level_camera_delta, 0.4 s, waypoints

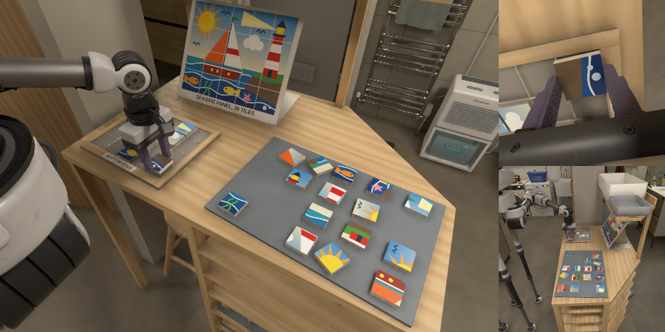R -222 495 536, 1 100 0, -51 1 -86, 47. Base. Camera 539, 0 69 72, 100 1 0

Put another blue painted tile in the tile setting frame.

R497502501500502501495
